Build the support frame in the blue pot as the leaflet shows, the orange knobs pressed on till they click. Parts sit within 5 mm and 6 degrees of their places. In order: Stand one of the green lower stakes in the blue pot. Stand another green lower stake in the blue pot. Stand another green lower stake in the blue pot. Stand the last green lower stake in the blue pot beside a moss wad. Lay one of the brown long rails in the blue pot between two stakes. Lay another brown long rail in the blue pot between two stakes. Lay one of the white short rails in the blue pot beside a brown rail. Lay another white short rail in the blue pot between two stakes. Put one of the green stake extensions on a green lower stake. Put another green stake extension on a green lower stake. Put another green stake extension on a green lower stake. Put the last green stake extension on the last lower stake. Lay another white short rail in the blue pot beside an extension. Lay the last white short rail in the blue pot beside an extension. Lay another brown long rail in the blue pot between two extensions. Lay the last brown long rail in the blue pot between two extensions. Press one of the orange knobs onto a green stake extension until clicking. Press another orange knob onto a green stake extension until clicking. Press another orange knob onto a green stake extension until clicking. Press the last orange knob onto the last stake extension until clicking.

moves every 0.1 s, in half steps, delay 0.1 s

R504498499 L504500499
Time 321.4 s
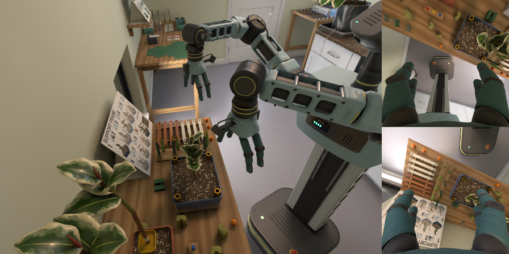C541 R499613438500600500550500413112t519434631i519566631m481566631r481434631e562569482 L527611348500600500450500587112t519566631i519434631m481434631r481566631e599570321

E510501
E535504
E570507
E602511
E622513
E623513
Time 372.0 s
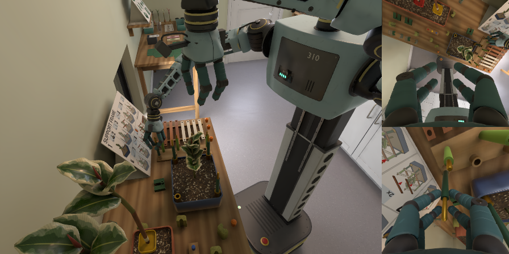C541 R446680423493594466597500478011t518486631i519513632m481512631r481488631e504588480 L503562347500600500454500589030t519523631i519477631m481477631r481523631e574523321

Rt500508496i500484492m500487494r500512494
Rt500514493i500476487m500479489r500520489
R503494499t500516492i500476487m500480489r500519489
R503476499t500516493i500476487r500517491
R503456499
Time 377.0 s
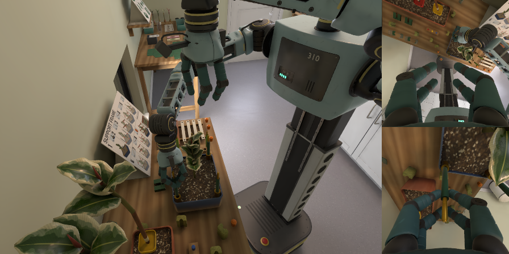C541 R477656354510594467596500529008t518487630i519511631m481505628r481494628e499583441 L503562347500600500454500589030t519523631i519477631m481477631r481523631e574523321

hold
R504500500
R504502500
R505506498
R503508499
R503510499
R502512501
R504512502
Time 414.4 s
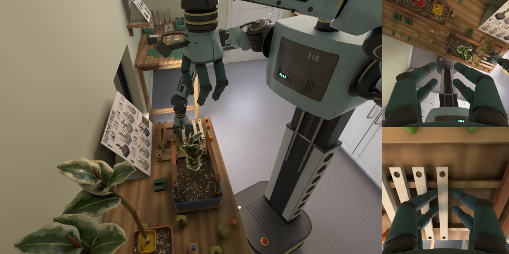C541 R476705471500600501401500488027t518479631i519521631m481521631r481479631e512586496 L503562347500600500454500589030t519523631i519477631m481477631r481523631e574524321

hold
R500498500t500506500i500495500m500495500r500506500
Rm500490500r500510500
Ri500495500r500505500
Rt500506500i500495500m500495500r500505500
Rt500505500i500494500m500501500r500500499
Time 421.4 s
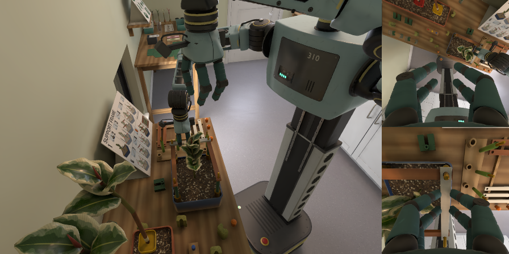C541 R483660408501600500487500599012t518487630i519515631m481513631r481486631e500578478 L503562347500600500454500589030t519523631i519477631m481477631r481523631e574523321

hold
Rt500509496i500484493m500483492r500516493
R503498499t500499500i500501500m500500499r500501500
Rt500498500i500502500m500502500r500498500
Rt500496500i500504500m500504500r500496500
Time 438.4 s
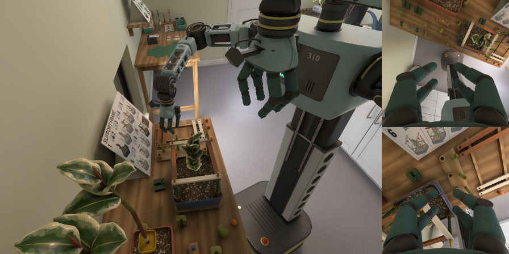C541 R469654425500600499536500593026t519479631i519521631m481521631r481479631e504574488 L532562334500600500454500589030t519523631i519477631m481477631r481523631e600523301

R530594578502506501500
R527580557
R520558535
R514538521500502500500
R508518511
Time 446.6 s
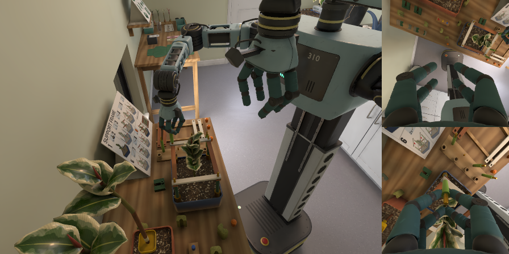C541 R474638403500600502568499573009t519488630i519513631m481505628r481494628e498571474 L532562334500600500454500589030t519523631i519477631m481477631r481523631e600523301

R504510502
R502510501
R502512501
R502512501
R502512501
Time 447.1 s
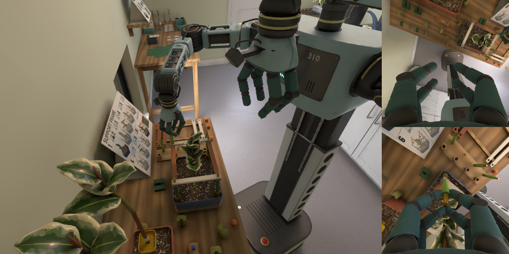C541 R474640403500600502568499573009t519488630i519513631m481505628r481494628e498572474 L532562334500600500454500589030t519523631i519477631m481477631r481523631e600523301

R502498501
hold
hold
hold
Rt500515493i500473485
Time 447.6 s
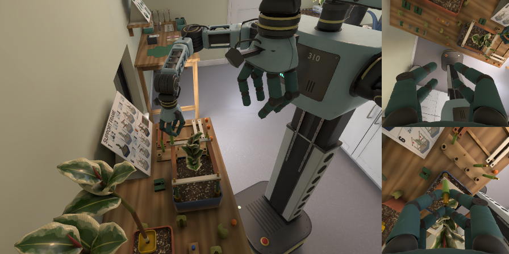C541 R474640403500600502568499573009t519489630i519513631m481505628r481494628e498572473 L532562334500600500454500589030t519523631i519477631m481477631r481523631e600523301

hold
R504494500
R504478500
R504462502
R504450505
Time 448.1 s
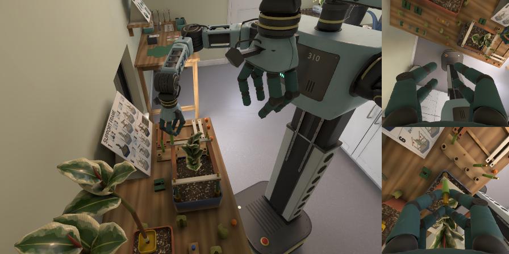C541 R474639403500600502568499573009t519488630i519513631m481505628r481494628e498572474 L532562334500600500454500589030t519523631i519477631m481477631r481523631e600523301

R509452509498500499500
R516464517
R520480526496502500500
R519492525
R512500520
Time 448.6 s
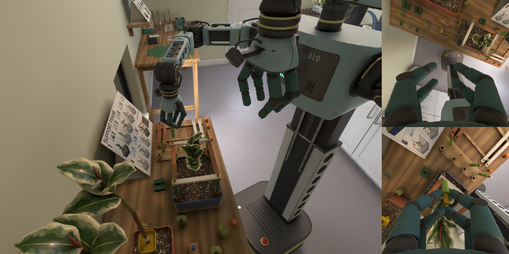C541 R476631406500600500568500573009t519488630i519513631m481505628r481494628e499569477 L532562334500600500454500589030t519523631i519477631m481477631r481523631e600523301

R508502511
hold
hold
hold
hold
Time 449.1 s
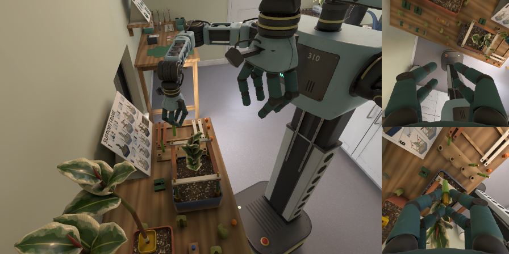C541 R477632407500600500569500573009t519488630i519513631m481505628r481494628e500569480 L532562334500600500454500589030t519523631i519477631m481477631r481523631e600523301

R494504486503500499500
R485510472505500498500
R482516469
R487518477
R495512488
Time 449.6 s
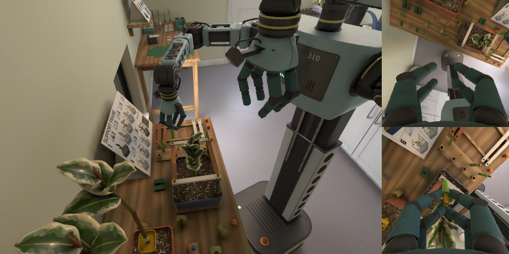C541 R475634404501600502569498573009t519488630i519513631m481505628r481494628e499570476 L532562334500600500454500589030t519523631i519477631m481477631r481523631e600523301

R499506497
hold
hold
hold
hold
R503500499
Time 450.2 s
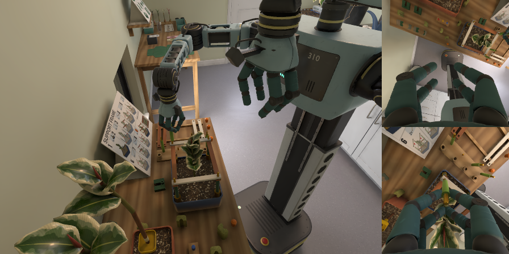C541 R474635403501600502569498573009t519488630i519513631m481505628r481494628e498570474 L532562334500600500454500589030t519523631i519477631m481477631r481523631e600523301

R503504499
R503506499
R502510501
R502510501
R502512501
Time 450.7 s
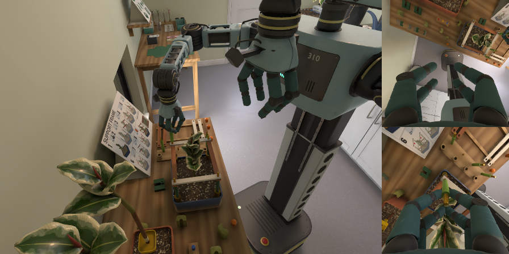C541 R474636403501600502569498573009t519488630i519513631m481505628r481494628e498571474 L532562334500600500454500589030t519523631i519477631m481477631r481523631e600523301

R502512501
R502512501
R502512501
R502512501
R503512499
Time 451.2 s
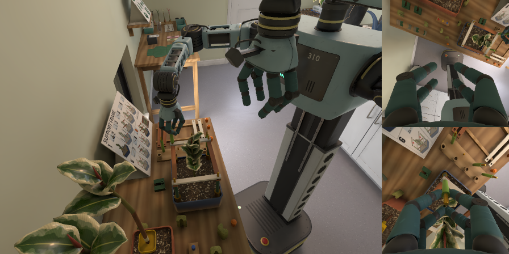C541 R474639403501600502569498573009t519488630i519513631m481505628r481494628e498572474 L532562334500600500454500589030t519523631i519477631m481477631r481523631e600523301

R502512501t500515494i500472484
R502510501
R504512502
R502498501
hold
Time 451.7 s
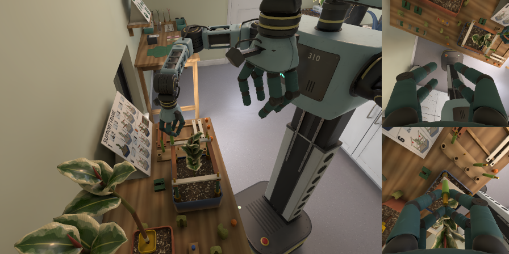C541 R474640403500600502569498573008t519488631i519513631m481505628r481494628e498573473 L533562334500600500454500589030t519523631i519477631m481477631r481523631e600523301

hold
hold
hold
hold
Rt500510496i500483492m500490495r500510495
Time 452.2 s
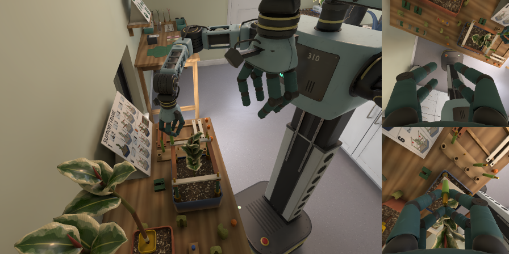C541 R474640403501600502569498573009t519488631i519513631m481505628r481494628e498573473 L532562334500600500454500589030t519523631i519477631m481477631r481523631e600523301

R504498502t500502499i500497499m500498499r500502499
Rt500498500i500502500m500502500r500498500
R504496502t500496500i500504500m500504500r500496500
R503496499t500493500i500507500m500509501r500492501
R503492499t500492500i500507500m500510502r500491502
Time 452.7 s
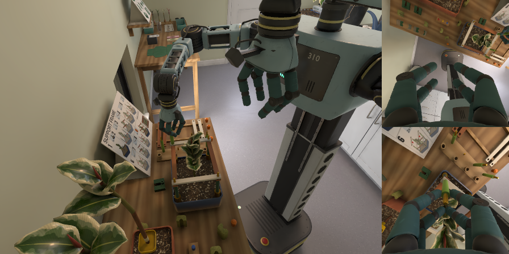C541 R474640403501600502569498573014t519485631i519515631m481507628r481492628e498573473 L532562334500600500454500589030t519523631i519477631m481477631r481523631e600523301

R503474499t500495500i500504500m500510502r500491502
R502452501t500499500m500507502r500493502
R502432501m500505501
R504422505500498500500r500497501
R511430517500496500500
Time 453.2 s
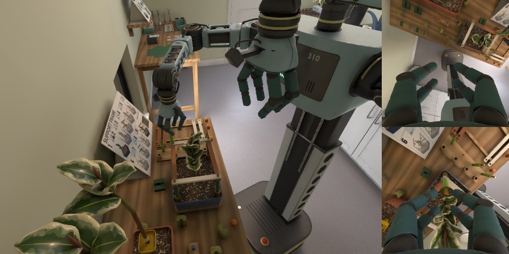C541 R474634403501600502569498573025t519479631i519521631m481519631r481481631e498570474 L532562334500600500454500589030t519523631i519477631m481477631r481523631e600523301

R518446534500494500500
R527472557500492500500
R533498571500490500500
R539534581500486500500
R542566585500484500500
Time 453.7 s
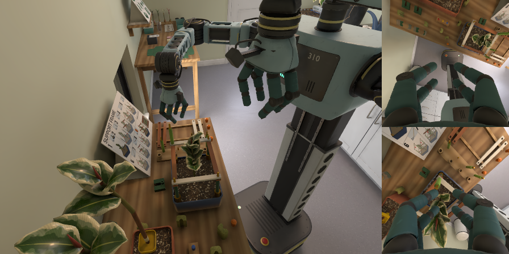C541 R477625410500600502566499575025t519480631i519521631m481520631r481480631e501567482 L532562334500600500454500589030t519523631i519477631m481477631r481523631e600523301

R546596582501480498500
R545614579501478498500
R544624577498478499500
R543628574498478499500
R544630572498478499500
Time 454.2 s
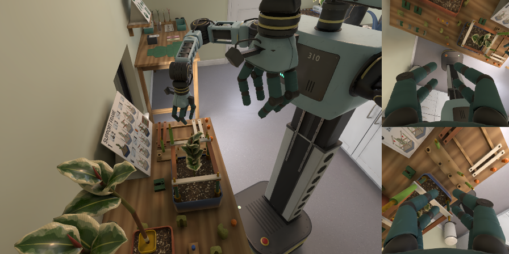C541 R486643426500600501555499583025t519480631i519521631m481520631r481480631e509572496 L532562334500600500454500589030t519523631i519477631m481477631r481523631e600523301

R542626567500478500500
R538610558500480500500
R530588547499482502500e512510511
R521562533
R514538521499492502500
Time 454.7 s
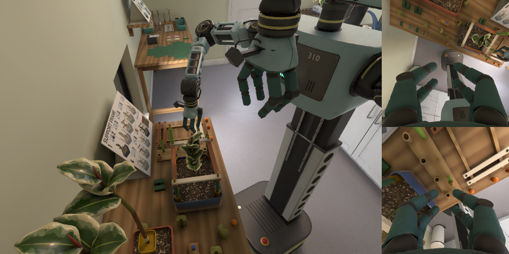C541 R493667439500600501542499591025t519480631i519521631m481520631r481480631e515577503 L532562334500600500454500589030t519523631i519477631m481477631r481523631e600523301

R509520509
R506508505500498500500
R504502502
hold
hold
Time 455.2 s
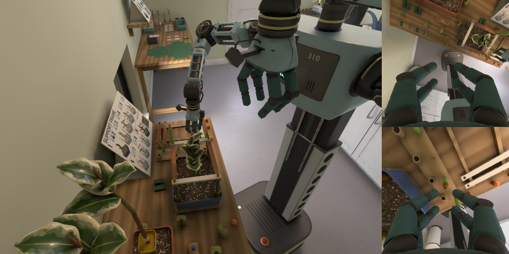C541 R495672442500600500539500592025t519480631i519521631m481520631r481480631e516577503 L532562334500600500454500589030t519523631i519477631m481477631r481523631e600523301

R500526500
R500554500
R500576500
R502580501
R502566501
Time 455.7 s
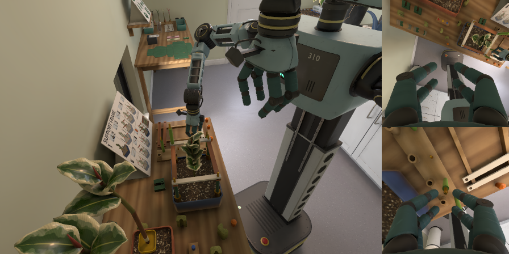C541 R494680442500600500539500592025t519480631i519521631m481520631r481480631e514580501 L532562334500600500454500589030t519523631i519477631m481477631r481523631e600523301

R504546500
R503524499
hold
hold
hold
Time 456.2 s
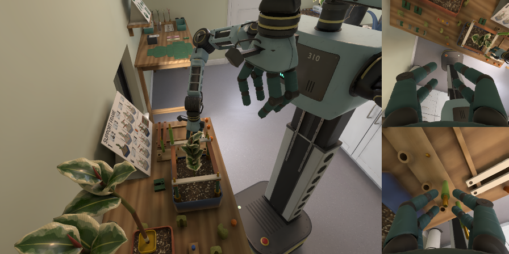C541 R495688442500600500539500592025t519480631i519521631m481520631r481480631e512584497 L532562334500600500454500589030t519523631i519477631m481477631r481523631e600523301

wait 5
Rt500505500i500495500m500496500r500505500
R502498501
Rt500505500i500495500m500496500r500505500
Rt500505500i500495500m500496500r500505500
Rt500505500i500495500m500496500r500505500
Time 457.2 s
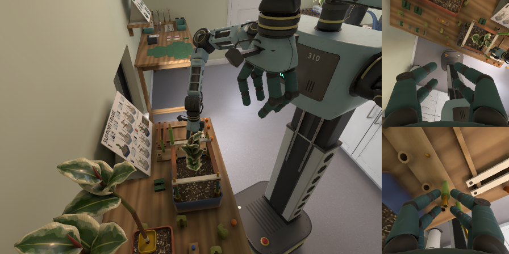C541 R494688442500600500539500592015t519485631i519516631m481516631r481485631e512584497 L532562334500600500454500589030t519523631i519477631m481477631r481523631e600523301

Rt500505500i500495500m500496500r500505500
Rt500499500i500500499m500496501
Rt500504499i500494498m500497499r500504499
Rt500510496i500484493m500488495r500513494
R503496499t500517492i500475488m500480489r500521488
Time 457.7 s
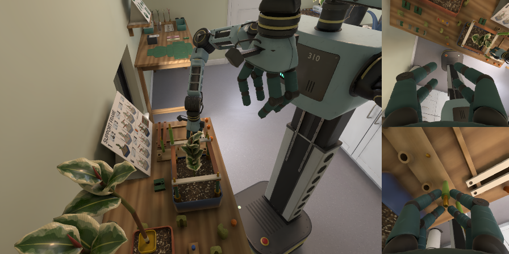C541 R494688442500600500539500592012t519487631i519515631m481511631r481491631e512584497 L532562334500600500454500589030t519523631i519477631m481477631r481523631e600523301

R503478499t500517491i500473486m500480488r500521487
R503456499t500517492i500473486m500482490r500518489
R502436496
R502422492
R498404474500498500500
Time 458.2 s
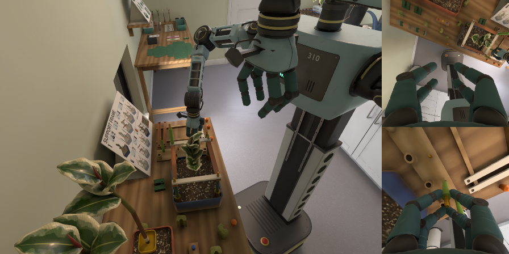C541 R495681441500600500539500592009t519489630i519514631m481507628r481496628e513582500 L532562334500600500454500589030t519523631i519477631m481477631r481523631e600523301

R494390454500494500500
R490378436500490500500
R487372424500488500500e472472472
R485370416501486498500
R481370409501484498500
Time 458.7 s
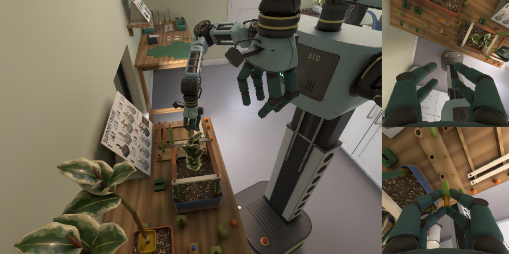C541 R492659431499600500535500594009t519489630i519514631m481507628r481496628e513576500 L532562334500600500454500589030t519523631i519477631m481477631r481523631e600523301

R479374406501484498500
R477376400500482500500
R474382397500482500500
R471390391500480500500
R463404384500480500500
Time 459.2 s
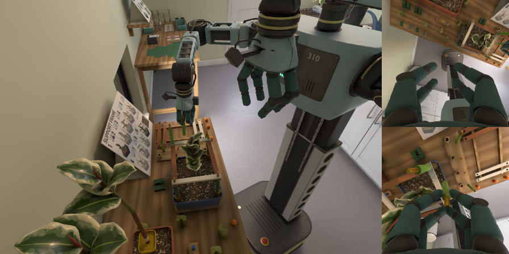C541 R487635412500600500524500597009t519489630i519514631m481507628r481496628e504571488 L532562334500600500454500589030t519523631i519477631m481477631r481523631e600523301

R458420375500478500500
R458446368497478501500e468476365
R459472362497478501500
R468498357499478502500
R480520355499478502500
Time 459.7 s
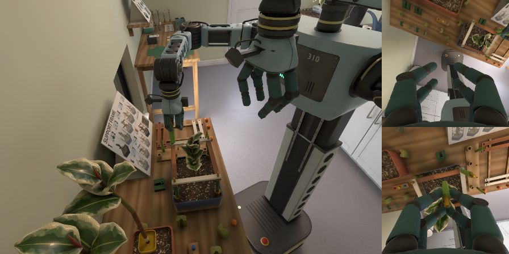C541 R478622387501600500509500600009t519489630i519514631m481507628r481496628e496566464 L532562334500600500454500589030t519523631i519477631m481477631r481523631e600523301

R500536356499476502500
R516544360498476504500
R526542379498478504500
R530534403496482503500
R525524434496488503500
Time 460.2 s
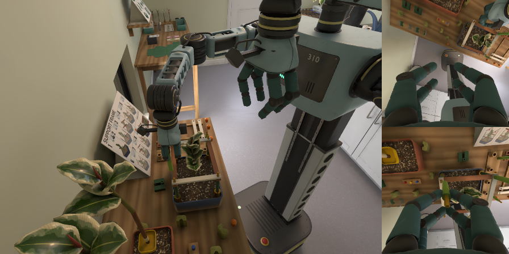C541 R479629359501600501493499600009t519489630i519514631m481507628r481496628e499569434 L532562334500600500454500589030t519523631i519477631m481477631r481523631e600523301

R517514462496492503500
R509508482
hold
R503502499
hold
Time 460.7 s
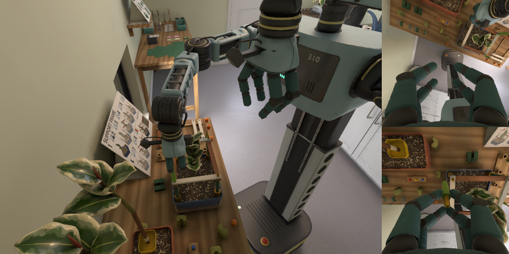C541 R481631351500600500488500599009t519489630i519514631m481507628r481496628e503571425 L532562334500600500454500589030t519523631i519477631m481477631r481523631e600523301

hold
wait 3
R502500505
hold
R502500505
R502498505
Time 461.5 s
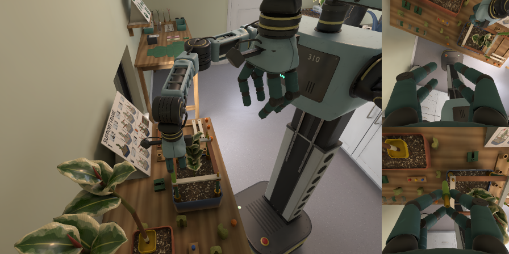C541 R481631351500600500488500599009t519489630i519514631m481507628r481496628e502571426 L532562334500600500454500589030t519523631i519477631m481477631r481523631e600523301

hold
hold
hold
R498506521504500500500
R496512538508500502500
R497518541509500500500
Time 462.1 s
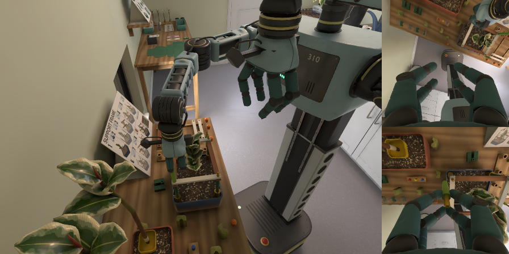C541 R481631352500600500488500599009t519489630i519514631m481507628r481496628e502571426 L532562334500600500454500589030t519523631i519477631m481477631r481523631e600523301

R497518532506500501500
R500514518
R500508509t500516493i500472485
hold
hold
